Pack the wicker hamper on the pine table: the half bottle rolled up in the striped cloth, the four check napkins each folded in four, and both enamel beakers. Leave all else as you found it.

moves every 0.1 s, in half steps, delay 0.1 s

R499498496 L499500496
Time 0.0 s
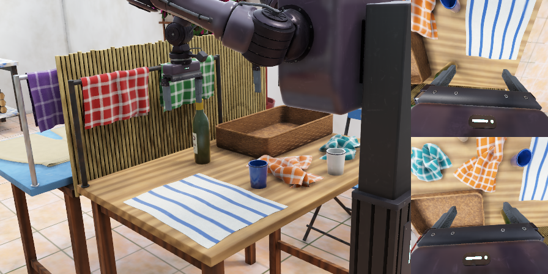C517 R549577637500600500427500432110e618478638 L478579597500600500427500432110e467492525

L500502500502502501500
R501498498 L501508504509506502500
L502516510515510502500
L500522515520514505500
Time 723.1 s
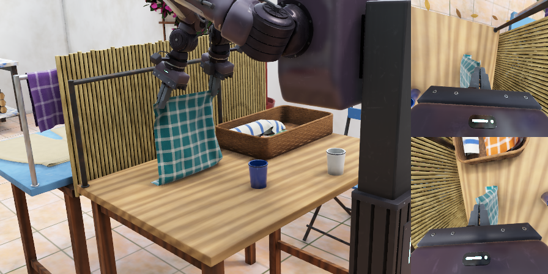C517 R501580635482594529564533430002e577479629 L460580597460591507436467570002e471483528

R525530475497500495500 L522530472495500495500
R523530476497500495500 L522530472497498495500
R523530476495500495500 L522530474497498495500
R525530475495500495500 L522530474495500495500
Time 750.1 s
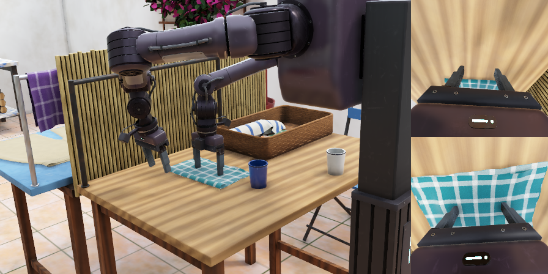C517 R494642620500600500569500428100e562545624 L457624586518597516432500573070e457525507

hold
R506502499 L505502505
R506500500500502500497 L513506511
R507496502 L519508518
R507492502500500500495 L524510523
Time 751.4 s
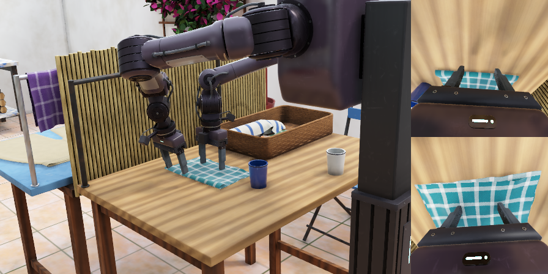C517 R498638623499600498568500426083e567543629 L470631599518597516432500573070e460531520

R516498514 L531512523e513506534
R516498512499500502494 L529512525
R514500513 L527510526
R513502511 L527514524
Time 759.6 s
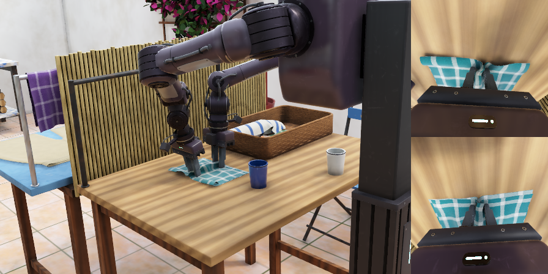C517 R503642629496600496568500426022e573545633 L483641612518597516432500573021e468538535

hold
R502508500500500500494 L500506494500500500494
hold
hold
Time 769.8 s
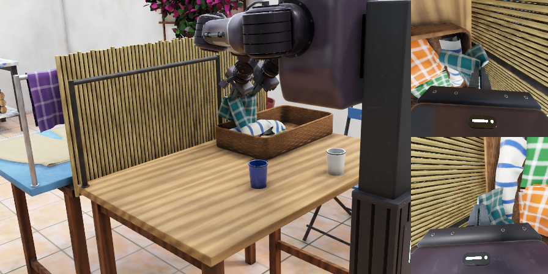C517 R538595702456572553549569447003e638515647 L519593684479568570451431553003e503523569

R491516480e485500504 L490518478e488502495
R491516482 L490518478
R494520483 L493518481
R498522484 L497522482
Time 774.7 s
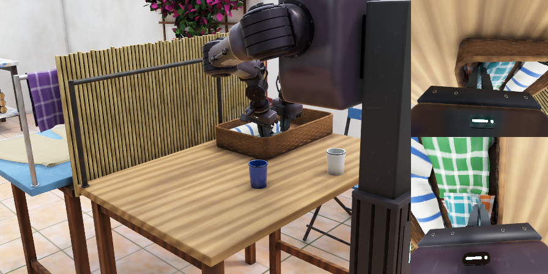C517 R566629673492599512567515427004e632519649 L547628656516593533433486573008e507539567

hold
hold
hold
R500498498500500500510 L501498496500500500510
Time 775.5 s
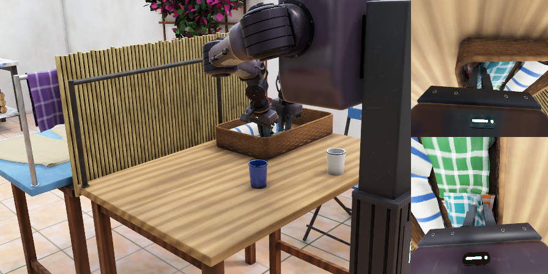C517 R566629673492599512567514427018e632519649 L547628656516593533433486573008e507539567

hold
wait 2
L499496496
R501492496 L500492494
R503486495 L499486490
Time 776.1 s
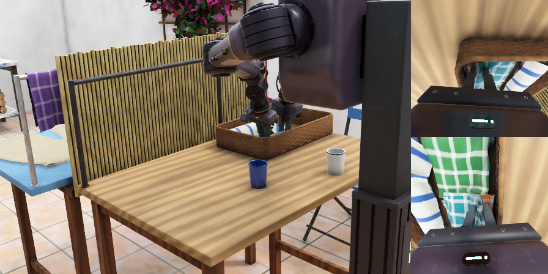C517 R566629673492599512567514427018e632519649 L547628655516593533433486573018e507539567

R503480495 L499482490
R502478493 L499478490
R502476491 L499476488
R502472493 L497472486e490482501
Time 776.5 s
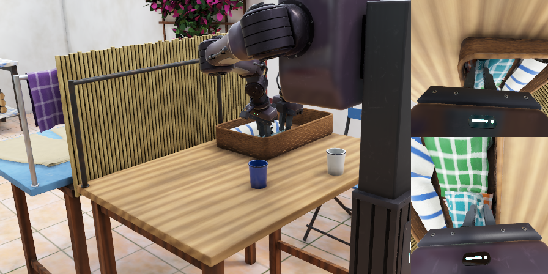C517 R567625673492599512567514427018e634518648 L547624654516593533433486573018e504538567

R501468496 L495468487
R499464496 L491464488
R498458499 L486460487
R498458500 L482458486
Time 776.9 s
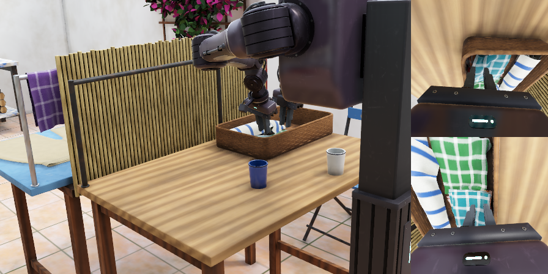C517 R567619672491599512567514427018e636516647 L545617652516593533433486573018e499534565

R498474500 L489474488
hold
R501498498
hold
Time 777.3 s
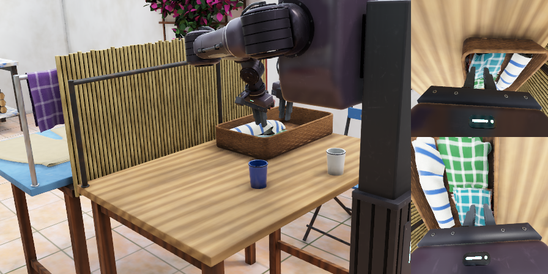C517 R567613672492599512567514427018e638514647 L543612650516593533433486573018e496532564

R499498496
hold
R500496492500500498503 L496494491500500500503
R501492487499502494500 L487488483
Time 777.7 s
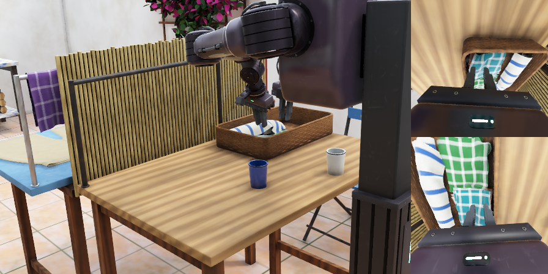C517 R567613672492599512567514427018e638514647 L543612651516593533433486573018e496532564

R498484478498506490511 L474480470498500500506
R495478466497508488500 L462472456
R496474460497510486509 L455466447498498500511
R500474459496510485500 L454466444499498502500e452480467
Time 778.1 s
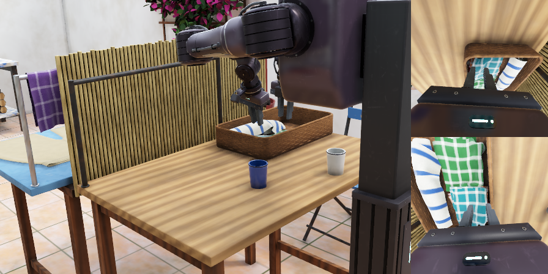C517 R566610668498600510565509424029e634513648 L538608645515594532433486573024e488530560

R504480458498510486506 L454470442497500503504e453478463
R505486455501510487500e466486505 L452476442
R505490455501510487505e468478504 L452480440496500501504
R506494453503508489500e468478502 L453484438496500501500
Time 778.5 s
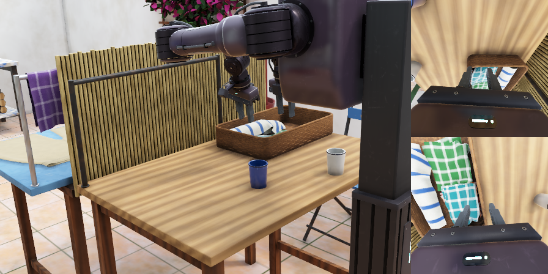C517 R567606659509599508559501419044e627510649 L527601632514594530433486573033e476526550

R510496450506508490505e471482501 L453486438496500501505
R512498449506510490500e471482501 L452488436496500501500
R512498451504510491505e463482499 L452488436496500501504
R510498452504508491500e460478498 L453490438496500501500
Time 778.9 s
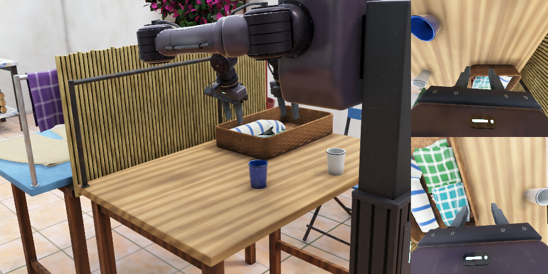C517 R569605649518598511553500415054e621505649 L516598619513595528433488573042e467525538

R510498452506508490505e456476497 L451490438496500501504
R510498450506510490500e453476495 L451488436496500501500
R512500449506510490505e449478493 L452488436496500501504
R512500451506508490500e448478491 L452490436496498501500e482478439
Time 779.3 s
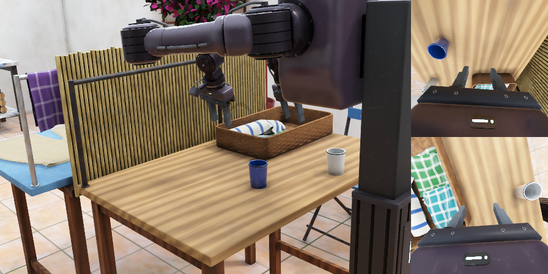C517 R571605638526596513547499412064e611500649 L505596605512596526433489573050e460523524

R516502450504508491503e452484490 L454492435497498503503e484470438
R519506452504510491500e456490491 L454494435497500503500e488480437
R520508451504510491503e454500491 L456496435496500501503e491492434
R522510451503510489500e454504491 L456498433496500501500
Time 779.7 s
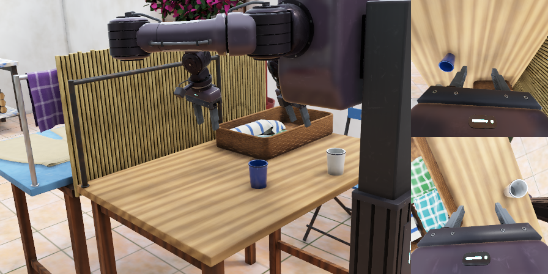C517 R574606628534593514540500409072e600496646 L495594591510597523432490573057e457518509

R524512450503510489503e454506491 L456500433496500501503
R524512450503510489500e454508489 L456500433
R524512450503510489504e451510486 L454500433499500502503
R526512450503510489500e458518490 L454500433497500503500
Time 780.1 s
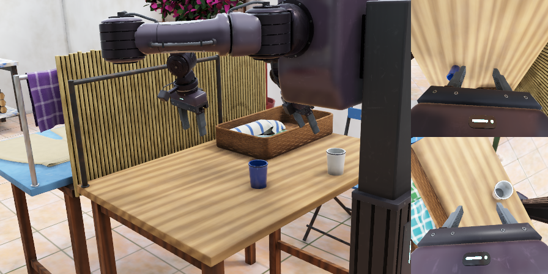C517 R579609617542590514533499406078e590498644 L485594577510597521432491573063e456517493

R524510450504510491500e460518488 L456500435497500503500
R525512452504510491500e454512481 L459500436497500503500
R522510459502508491504e457508478 L465500443496500501504
R517506469500506494500e474510486 L473500458
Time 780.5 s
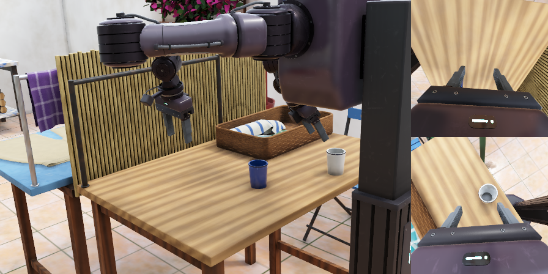C517 R585612607550585513526500403082e579501641 L475594563508598519432491573066e459517477

R510504481501504496500e486510495 L483500475
Re493504498 L496500491
hold
R502500500
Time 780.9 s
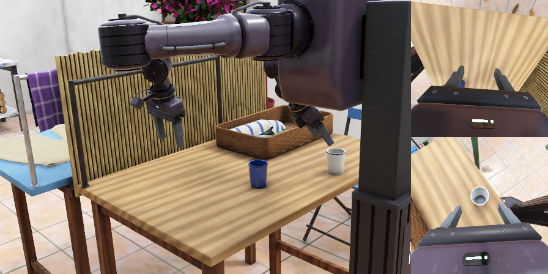C517 R587613602554583512523500403086e575503639 L470594556508598518432492573070e461517472

hold
hold
hold
L504498499
L504498501
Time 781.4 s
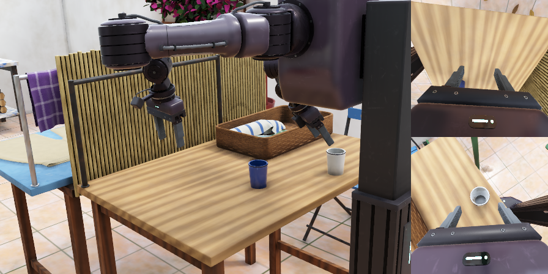C517 R587613602554583512523500403086e575503639 L471594557508598518432492573070e461517472

hold
hold
hold
R506506499
R511514501500500500497
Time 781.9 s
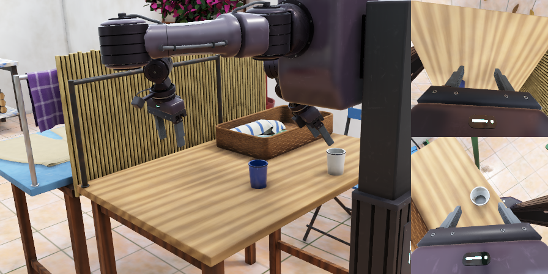C517 R587613602554584512523500403086e575503639 L471594557508598518432492573070e461517472

R515524502
R519532503
R524536504500500502500
R524536504
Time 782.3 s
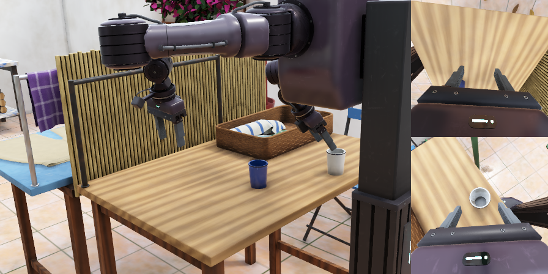C517 R590618603554583512522499403086e575507639 L471594557508598518432492573070e461517472

R524536504
R522536505500500500497
R522534505e513536509
R521532503500502502500e524540514
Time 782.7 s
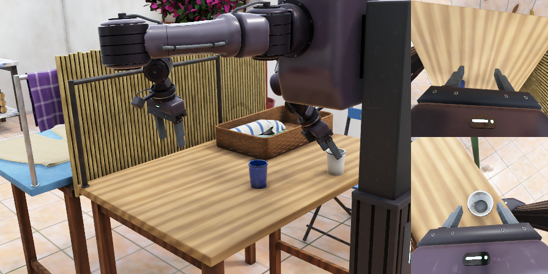C517 R595626604554584512523500403080e576513641 L471594557508598518432492573070e461517472

R519526501e519532510
R513518501
R506508500
hold
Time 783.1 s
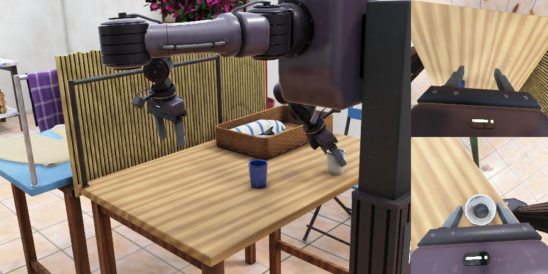C517 R599632605553584512522500402080e580520643 L471594557508598518432492573070e461517472

hold
R500498498500498500494
hold
R500500498
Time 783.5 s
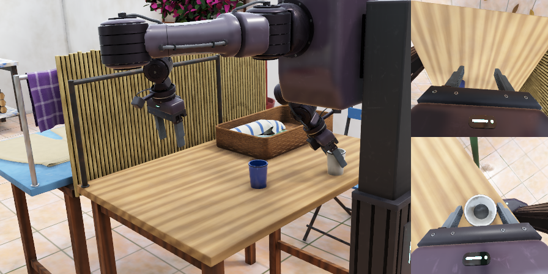C517 R599632605553584512522500402080e580520643 L471594557508598518432492573070e461517472

hold
hold
R501498498500500500494
hold
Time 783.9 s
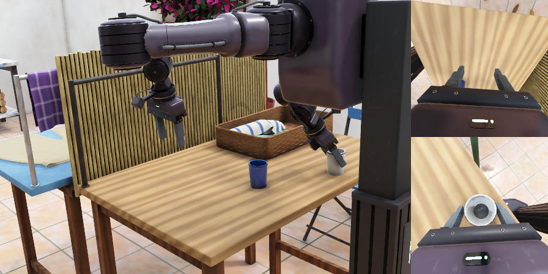C517 R599633605553584512522500403074e579520643 L471594557508598518432492573070e461517472

R500500498500500500494
hold
R502500500500500500494
hold
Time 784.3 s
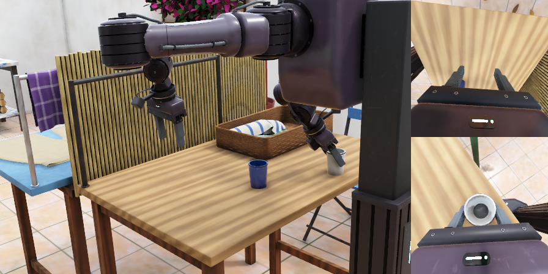C517 R599633605553584512522500403062e579521643 L471594557508598518432492573070e461517472

R502500500500500502494
hold
R500500498500500500494
hold
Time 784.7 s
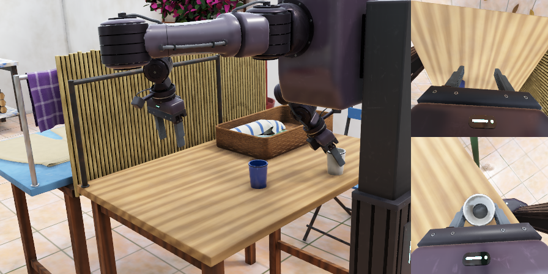C517 R599632605553584512522500403058e580520643 L471594557508598518432492573070e461517472

hold
R500486500
R497468503
R491450506502498500500
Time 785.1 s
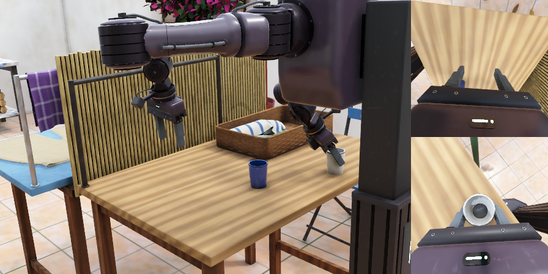C517 R599631605553584512523500403058e580519643 L471594557508598518432492573070e461517472

R486438510502496500500
R482434517500496500500
R477440522500494500500e511440495
R469448531501490498500e502446491
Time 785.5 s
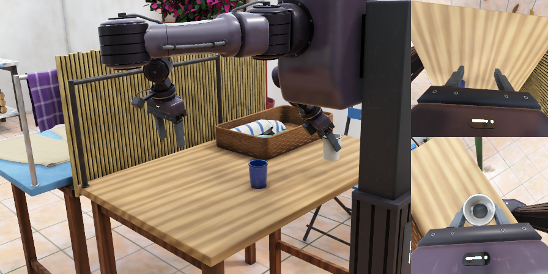C517 R595619608552584513525500403058e583509644 L471594557508598518432492573070e461517472

R460456537501488498500e499454490
R455462543500488500500e493444479
R454468547500486500500e490444478
R456472553500486500500e496460483
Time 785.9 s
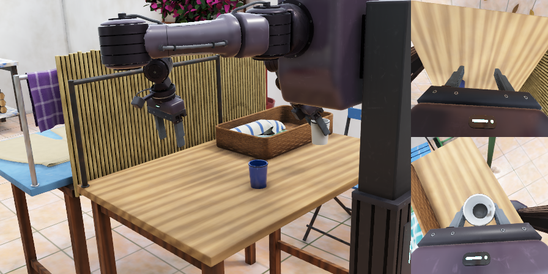C517 R587609616551584518533500406058e583496641 L471594557508598518432492573070e461517472

R459474556500486500500
R464480561502486500500
R471486565502486501500
R477492570500484502500
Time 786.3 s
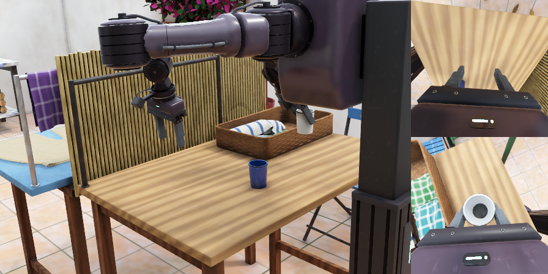C517 R577603629549584523543500410058e583489638 L471594557508598518432492573070e461517472

R481496571500484500500
R484496572502486500500e503492497
R482496575502486500500
R482496575500486502500e510504506
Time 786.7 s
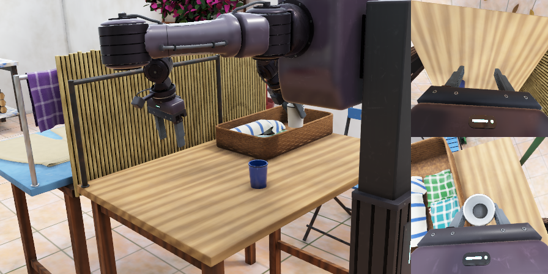C517 R573602645546584529553500415058e585487638 L471594557508598518432492573070e461517472

R484498574500486502500e518514514
R486498574502486500500e517520516
R488498573502486500500e514520515
R490498575500484500500e518516514
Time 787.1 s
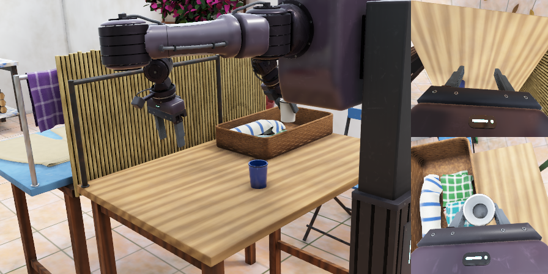C517 R569602663543584534562500421058e589490641 L471594557508598518432492573070e461517472

R496498573500484502500e522514513
R504498571502486501500e527520516
R510500572502484500500e536528520
R515500573500484500500e545532521
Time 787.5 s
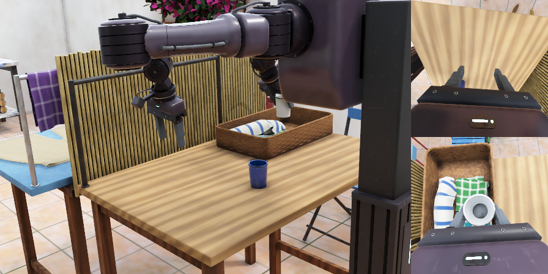C517 R568602680538584539571500429058e594493644 L471594557508598518432492573070e461517472

R519500574500484502500e544532520
R521500573500484502500e543530516
R520500571502484500500e543536514
R518498572502486500500e536536511
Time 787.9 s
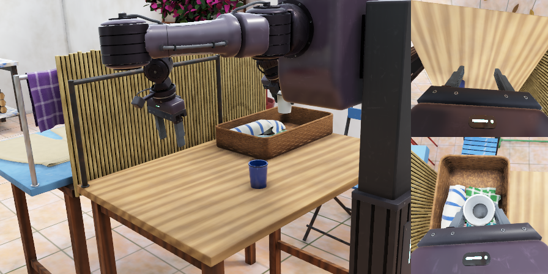C517 R572603697533584543579500438058e604500648 L471594557508598518432492573070e461517472

R520500571500486500500e531534509
R522502569500484502500e531530507
R526504568502484501500e527534508
R527506565502486500500e522536505
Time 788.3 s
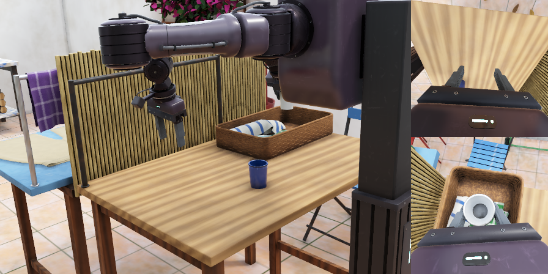C517 R577603713528584546585500448058e612507650 L471594557508598518432492573070e461517472

R531510562500488500500e517538504
R532512562500488502500e516534504
R533512557502488501500
R527510542502490501500
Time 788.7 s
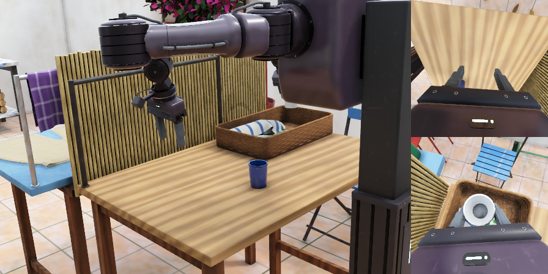C517 R584606729524584548590500456058e618515651 L471594557508598518432492573070e461517472

R519506526500494500500
R507500511
hold
R499498496
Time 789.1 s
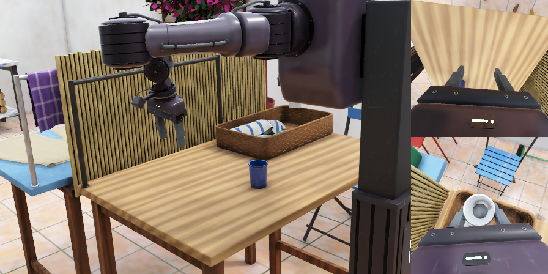C517 R588608736521584550592500461058e618517651 L471594557508598518432492573070e461517472

hold
hold
R499504496
R499512496
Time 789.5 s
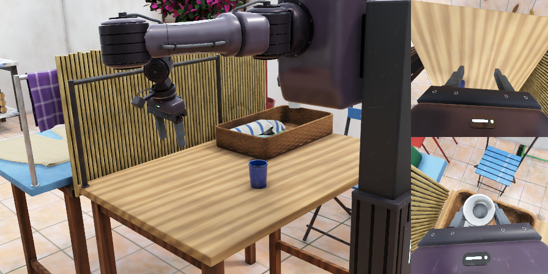C517 R588608736521584550592500461058e618517651 L471594557508598518432492573070e461517472

R499522496
R499528496
R499532494
R499534494
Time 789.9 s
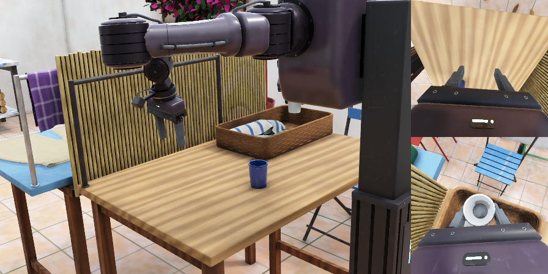C517 R588614736521584550592500461058e616520651 L471594557508598518432492573070e461517472

R499534496502500500500
R499534496
R499532494
R499530494
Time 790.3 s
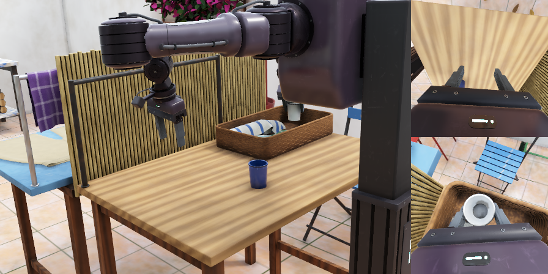C517 R588623736521584550592500461058e613525651 L471594557508598518432492573070e461517472

R499524496e489528497
R501514496
R503506495
hold
